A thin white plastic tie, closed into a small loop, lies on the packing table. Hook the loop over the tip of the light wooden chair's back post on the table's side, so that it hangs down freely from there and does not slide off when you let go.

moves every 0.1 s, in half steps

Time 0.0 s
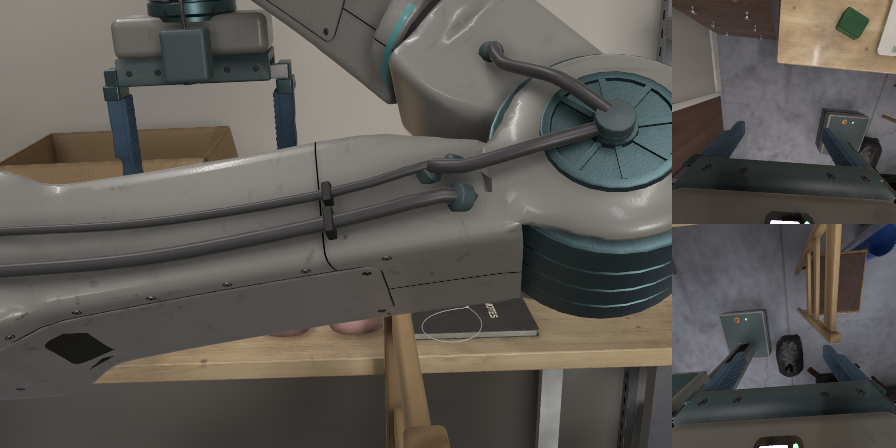C519 R471538389500600500600500500110e528523330 L190538453500600500600500499110e228481371

R502498498500500500493 L500498498
R508502508500504500500
R518506524502512500482
R533512547502522500500
R545516567502532500479
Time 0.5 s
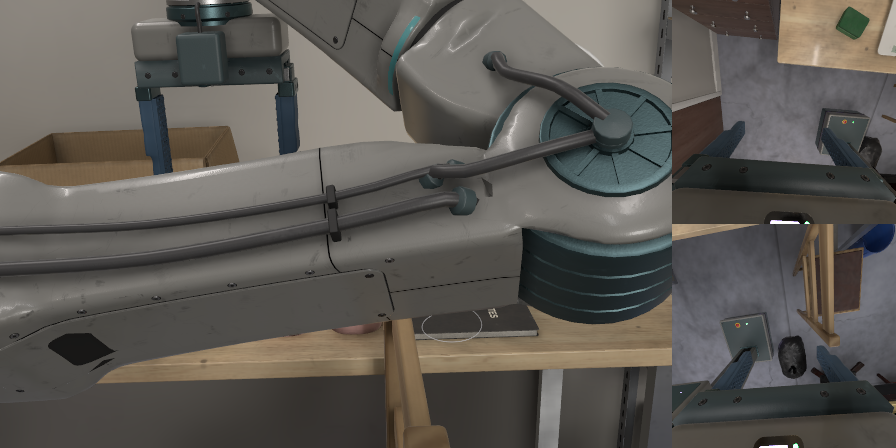C519 R475539394500600501600500491082e528525332 L190538453500600500600500499110e228481371

R555520581502540500500 L502496498
R559520587504542500488
R562520593506544498500
R564522597506546498487
R566522597506546498500
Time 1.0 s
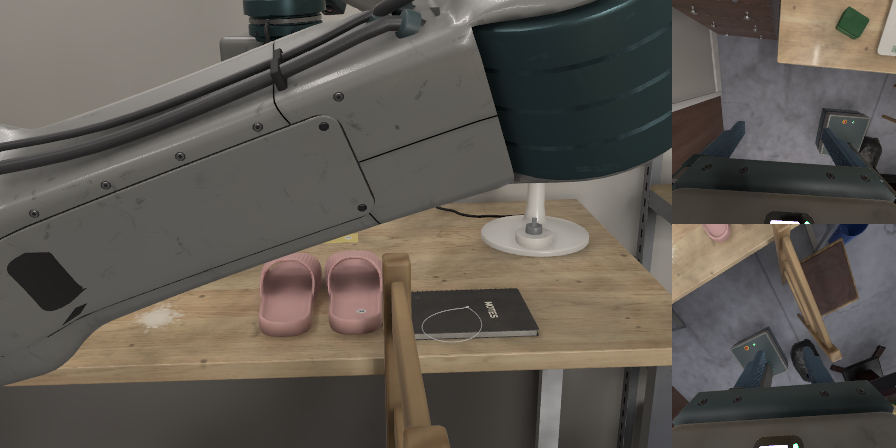C519 R488544414500600502591500459054e524506330 L190538453500600500600500499110e228481371

R566522599506546500487
R564522599506544500500
R564522599506546498488
R564520597506546498500
R564520597506546498492
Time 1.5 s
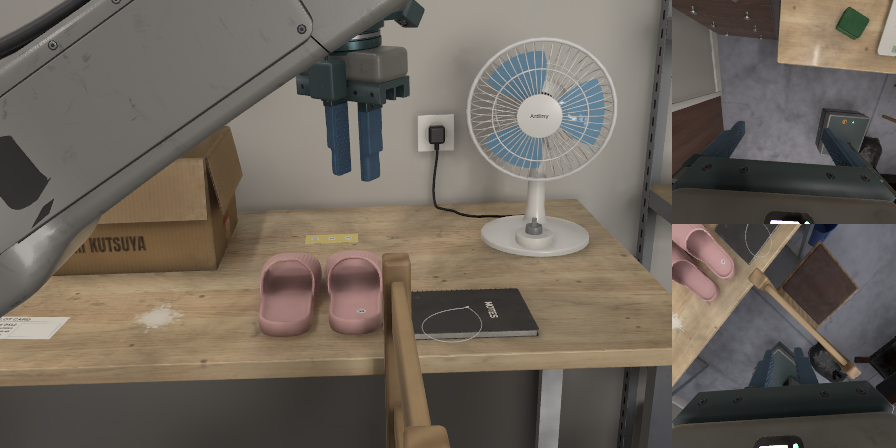C519 R502550436502600504572501431021e514485342 L190538453500600500600500499110e228481371

R564520597506544500500
R564522597506544500500
R564522597506546500500 L502498498
R564522597504546498500
R564522597504546498500
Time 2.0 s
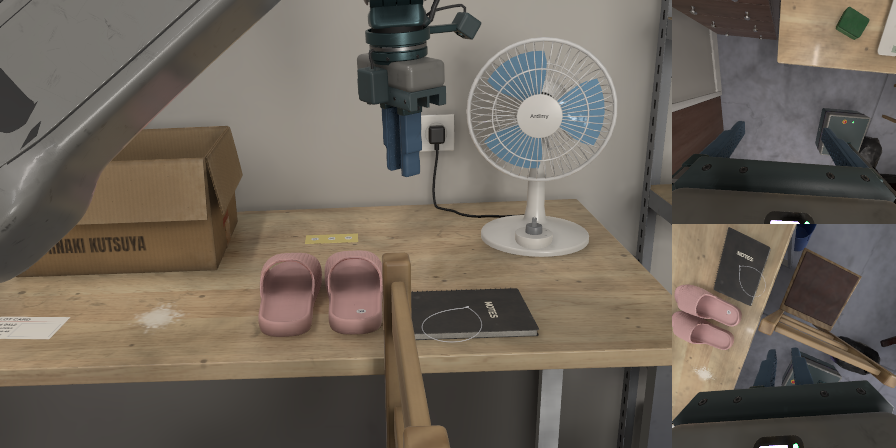C519 R516555457504600505545503411021e504476365 L190538453500600500600500499110e228481371

R564524599506546498500
R562526597506544498500
R562530595506544500500
R557536589506542500500
R553540581504540500500
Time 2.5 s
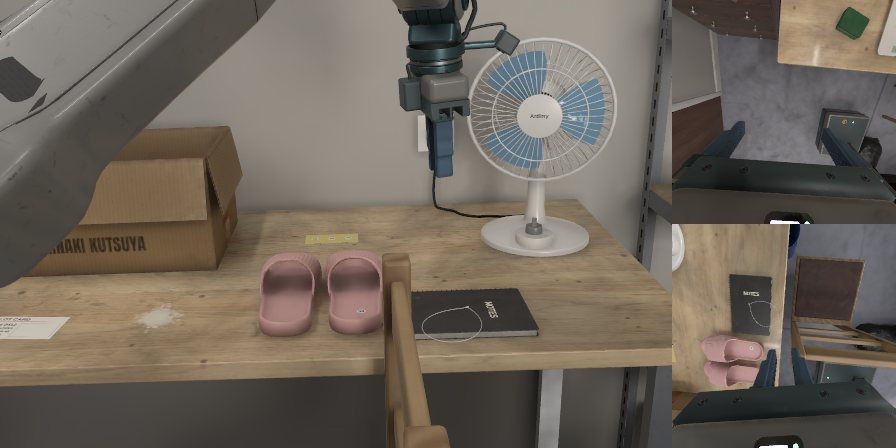C519 R529562478506600506513506401021e495482390 L190538453500600500600500499110e228481371

R541542563504532498500
R527544544504522498500
R514536524
hold
R502504500
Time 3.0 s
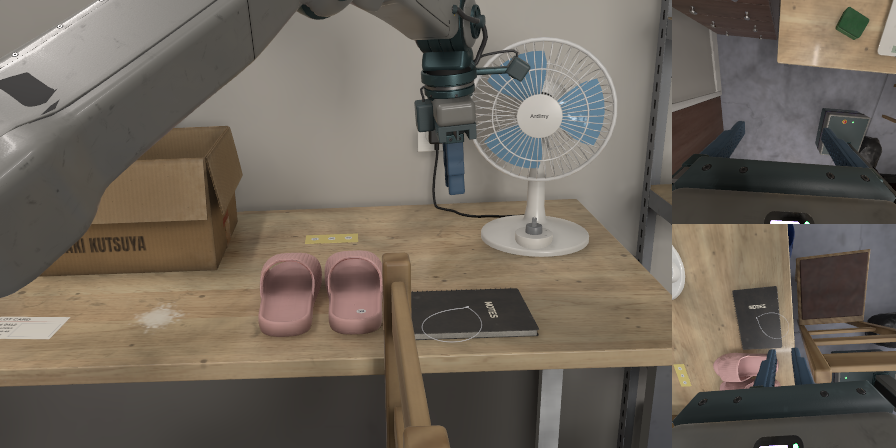C519 R534570486507600507500507400021e492492402 L190538453500600500600500499110e228481370

hold
R500498498
hold
hold
hold
R502496496
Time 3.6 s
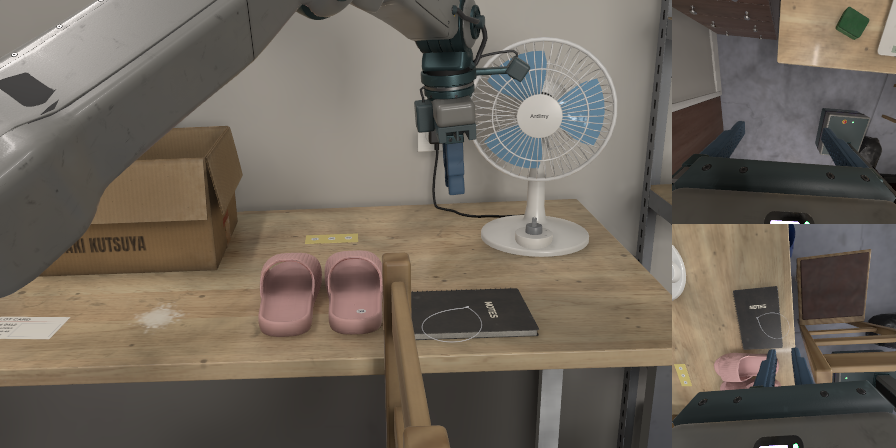C519 R534570486507599507500507400021e492492403 L190538453500600500600500499110e228481370

hold
hold
hold
hold
R500502496 L500502496
R500512496e496520506 L500512496e502516506
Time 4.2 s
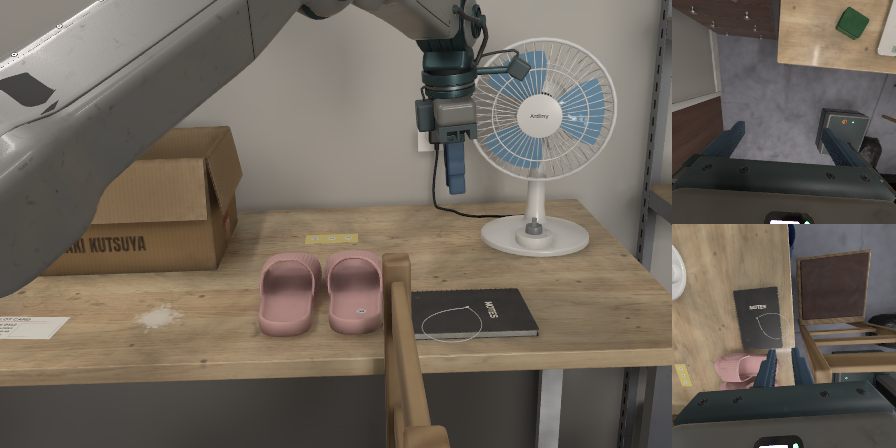C519 R534570486507599507500507400021e492492402 L190538453500600500600500499110e228481370

R500528496e496538506 L500528496e502532506
R500546498e496554508 L502546498e502548506
R500558500e498560508 L502558500e500554506
R500560498e498560508 L502560498e500556504
R500558498e498560506 L500558498e500556504
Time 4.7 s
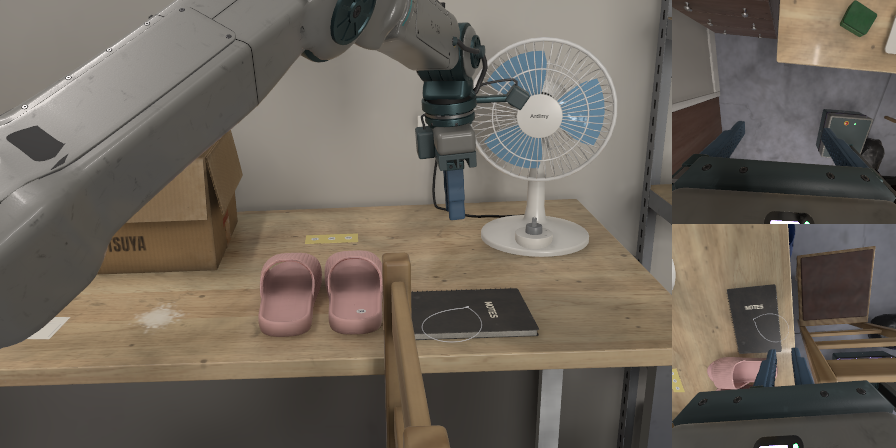C519 R534581486507599507500507400021e492502403 L190549453500600500600500499110e228490370

R500554496e498558506 L500554496e500554504
R500548496e498556506 L500548496e502552506
R500548496e498556506 L500546496e502550506
R500548498e498556506 L500546498e502550506
R500548498e498556506 L502546498e502550506
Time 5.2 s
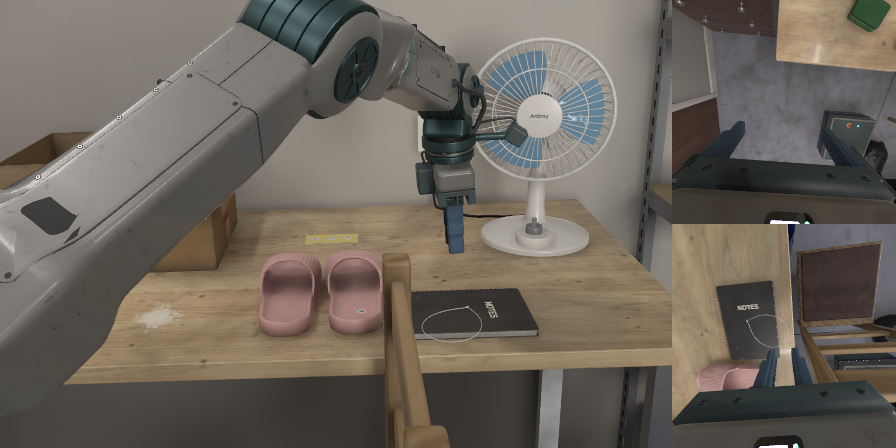C519 R534592486507599507500507400021e492513403 L190560453500600500600500499110e227502370

R500542498e496554504 L502542498e504550506
R500530496e496546504 L502530498e506542508
L500514496
hold
R500498498
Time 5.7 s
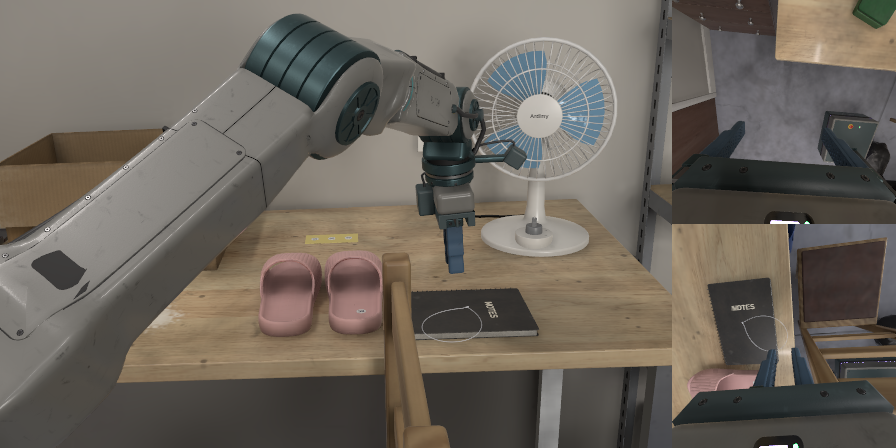C519 R534598486507599507500507400021e492521402 L190567453500600500600500499110e228509370

hold
hold
hold
R500518498
R500540498
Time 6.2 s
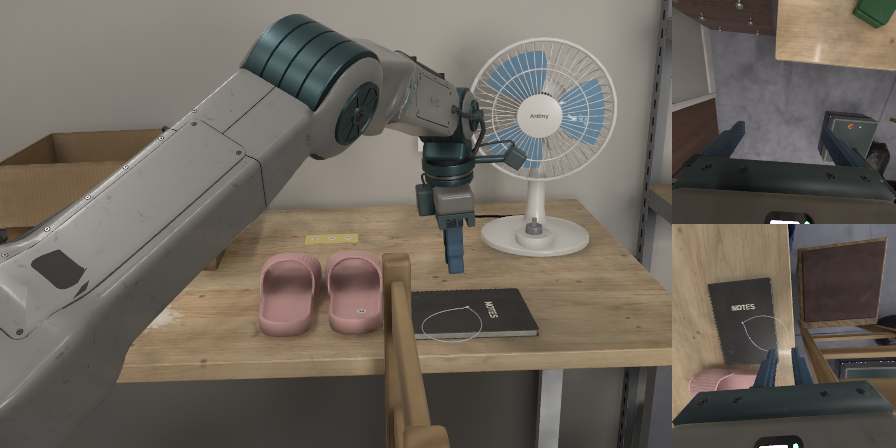C519 R534599486507599507500507400021e492521403 L190567453500600500600500499110e228509370

R500566498
R502584500500502502500
R502596500
R502598500
R500588498500500500500
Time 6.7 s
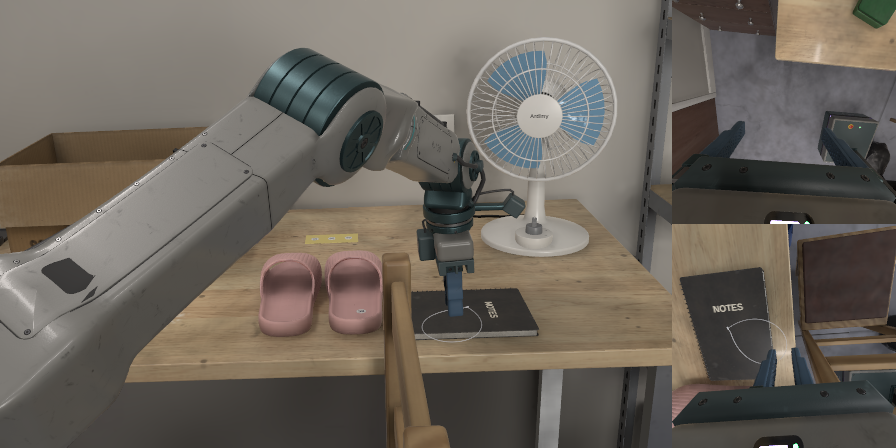C519 R534617486507600507499507400021e493529407 L190567453500600500600500499110e228509370

R500574496
R500558498
R500542498
R500524498 L500498498
hold
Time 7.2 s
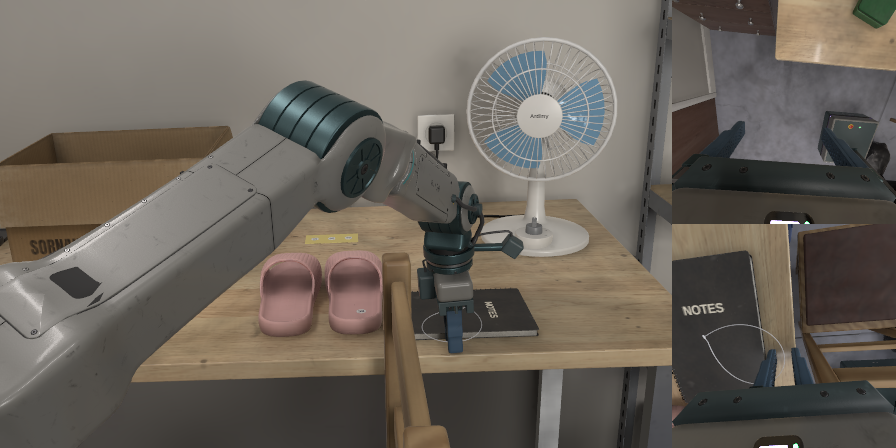C519 R534630486507600507500507400021e492535410 L190567453500600500600500499110e228509370

hold
R500498498500500500479
hold
R500498498
hold
hold
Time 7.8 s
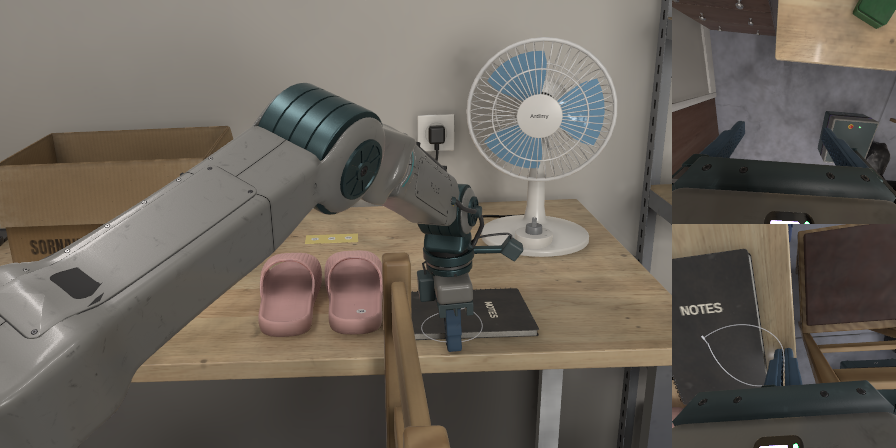C519 R534631486507600507500507400000e492536410 L190567453500600500600500499110e228509370

hold
hold
hold
R500474500
R500446502
R496412504502506500500
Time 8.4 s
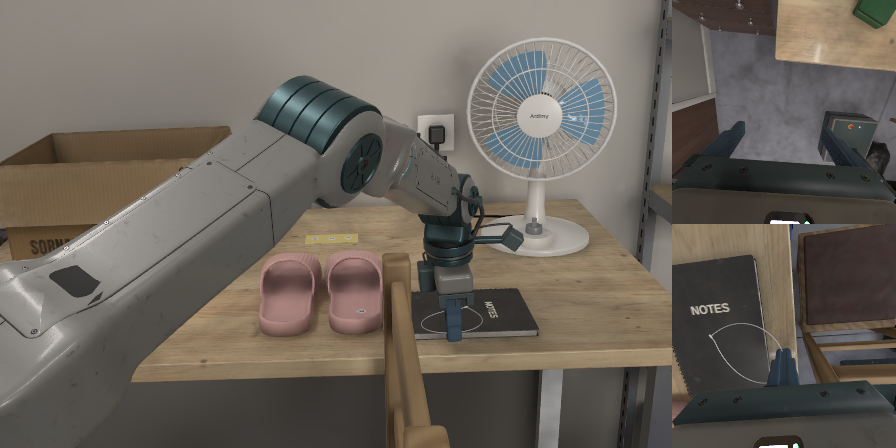C519 R534626487507600507499507400000e492534410 L190567453500600500600500499110e228509371

R490392502502512502500 L500498496
R480378500504518504500
R470374499504520506500
R458374493504520506500
R446380487502520506500
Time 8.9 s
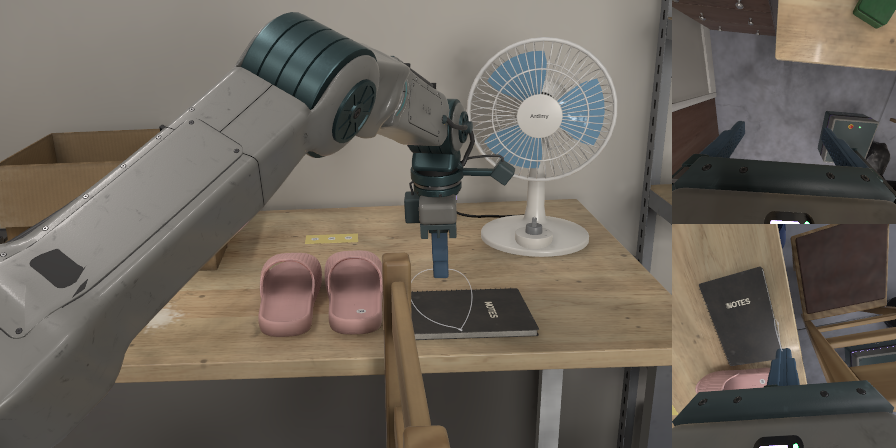C519 R529600487505599509486510401000e491520403 L190567453500600500600500499110e228509370

R440394483502520504500
R440410483502518504500
R450430483502514504500
R460446487502510504500
R476468492
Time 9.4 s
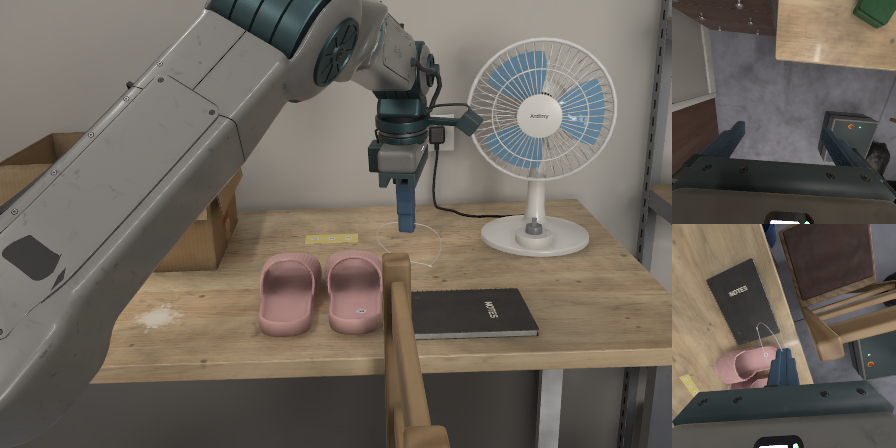C519 R517583484503599510474511404000e488507394 L190567453500600500600500499110e228509371

hold
hold
hold
R502498496
hold
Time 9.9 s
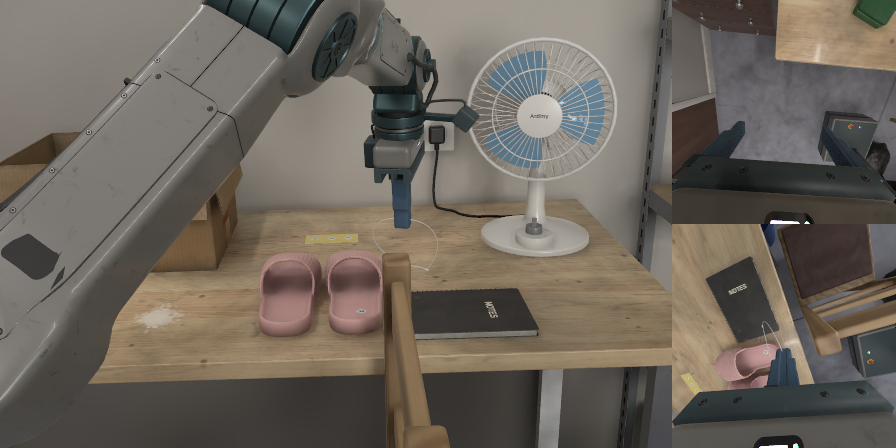C519 R516582484503599510474511404000e487506394 L190567453500600500600500499110e228509371

hold
hold
hold
hold
hold
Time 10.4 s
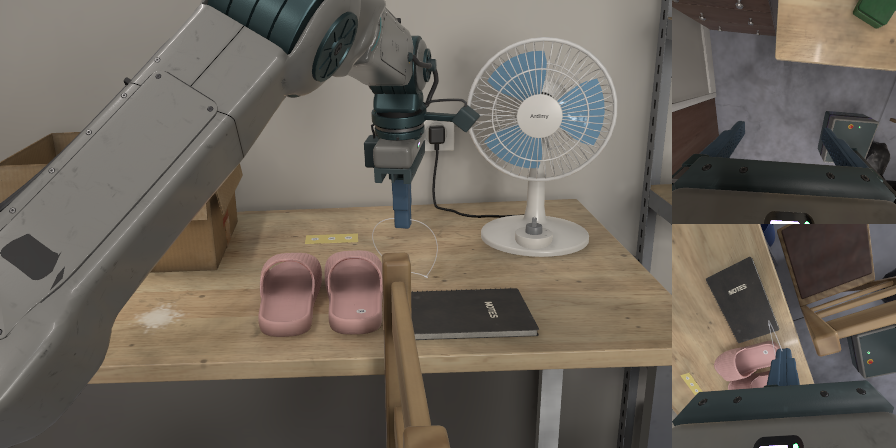C519 R516582484503599510474511404000e488506394 L190567453500600500600500499110e228509371

R500498498
hold
hold
R496498480
R489500460
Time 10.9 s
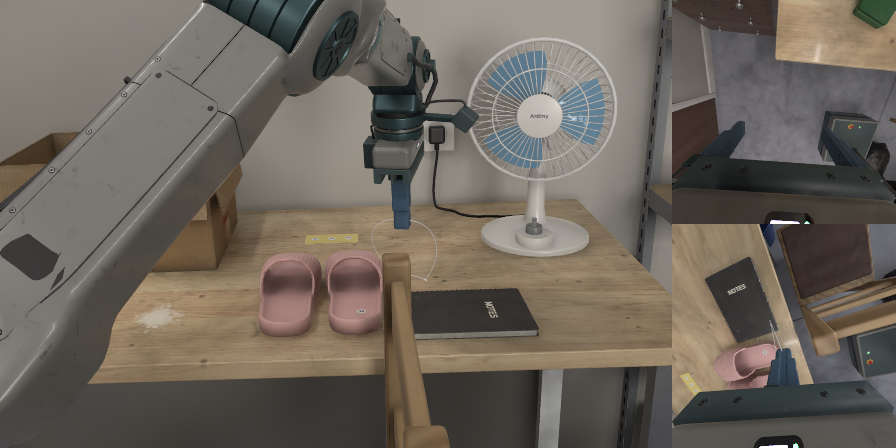C519 R516582482503599510474510404000e488506393 L190567453500600500600500499110e228509371

R485500438
R483498424
R481498416
R479500416
R479506420
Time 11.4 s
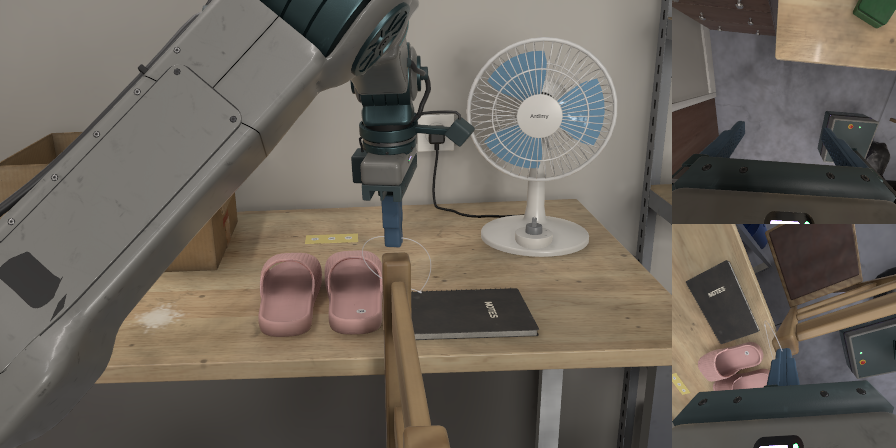C519 R512582466503599511474511404000e496502376 L190567453500600500600500499110e228509370

R481512426
R487526446
R491536466
R496540484
R500534494498502500500
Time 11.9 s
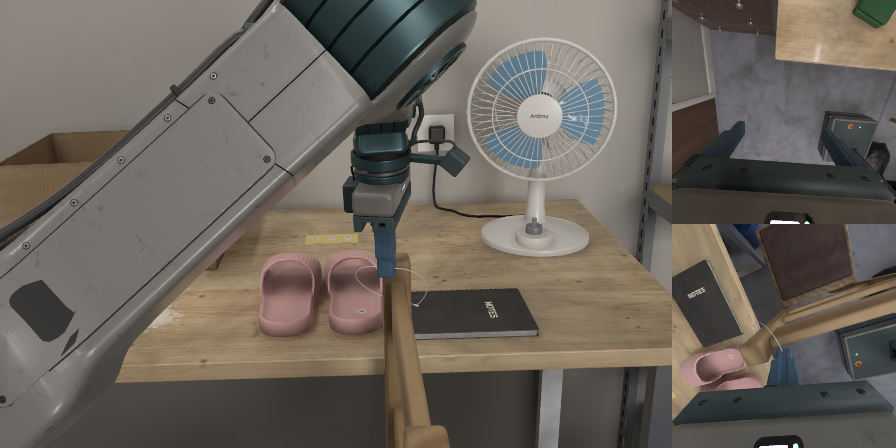C519 R509589457503599510474511404000e504505365 L190567453500600500600500499110e228509371

R500522498
hold
hold
hold
hold
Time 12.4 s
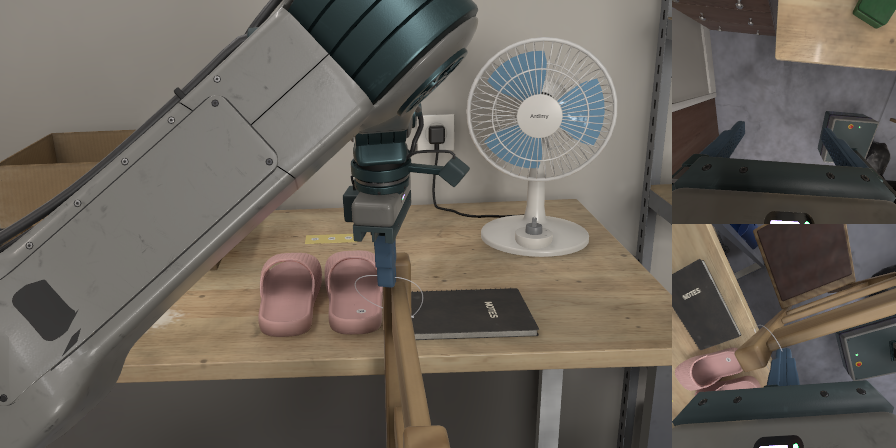C519 R509591457503599510473510404000e504506366 L190567453500600500600500499110e228509371

R500498498
R500498498500500500515
hold
hold
hold
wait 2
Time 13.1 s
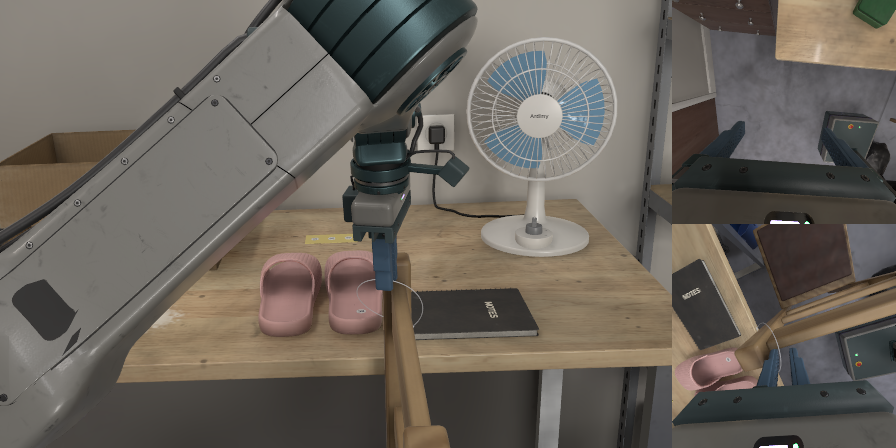C519 R509591457503599510473510404015e504506366 L190567453500600500600500499110e228509371

R502494498
R502474498
R502448500500500500509
R502416504
R502392514502500500523
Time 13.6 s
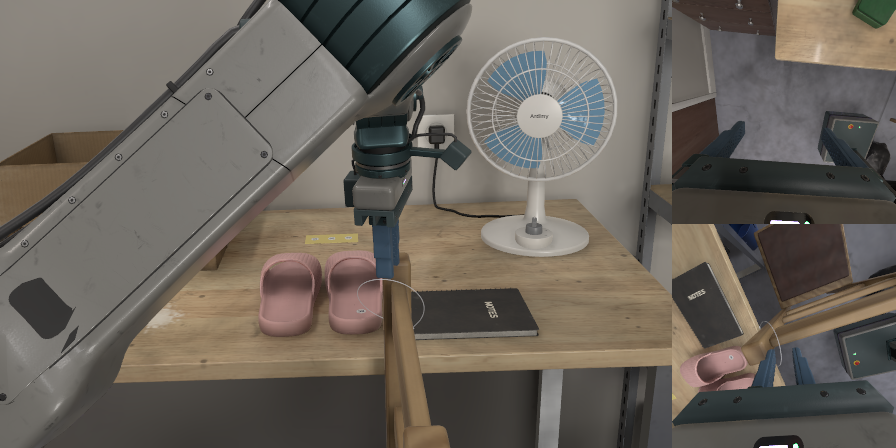C519 R510584457503600509473510404024e502503365 L190567453500600500600500499110e228509371

R504386522
R506392528500500500515
R508408528
R506428524
R506456514
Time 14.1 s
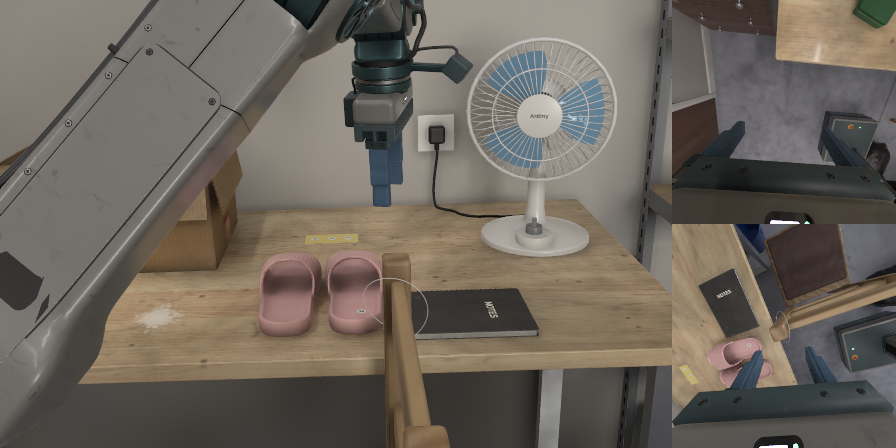C519 R511562463503600509473510404060e493495369 L190567453500600500600500499110e228509371

hold
R502492498
hold
hold
hold
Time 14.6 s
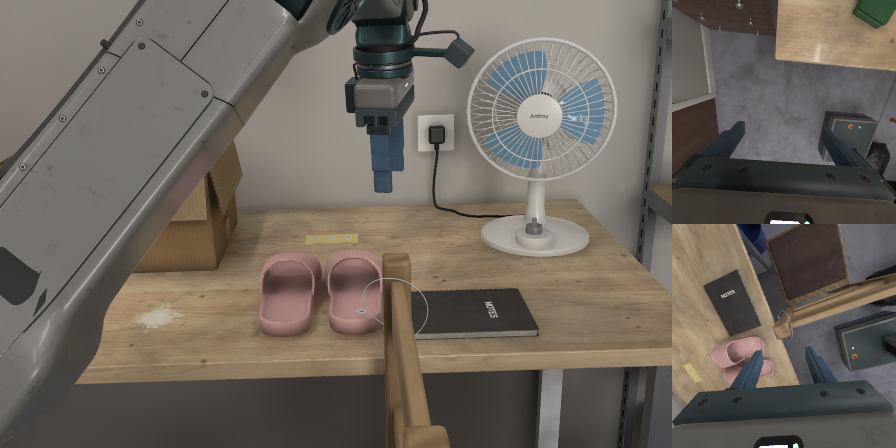C519 R511560464503600509473510404060e492494370 L190567453500600500600500499110e228509371

hold
hold
hold
hold
hold
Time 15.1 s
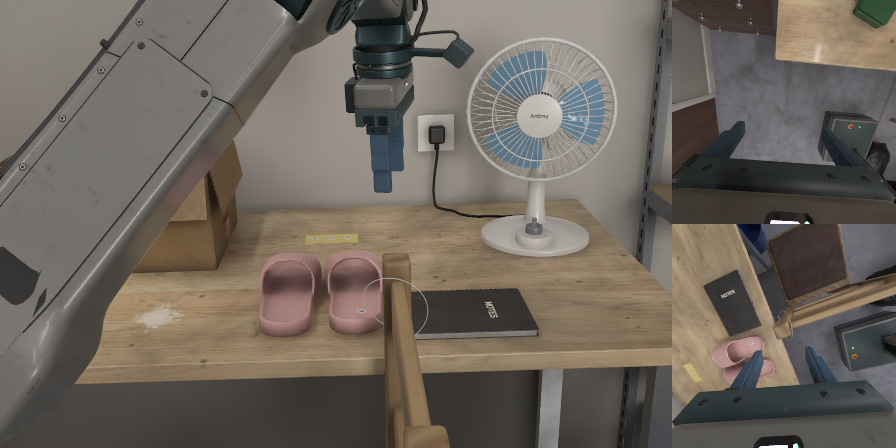C519 R511560464503600509473510404060e492494370 L190567453500600500600500499110e228509371

done
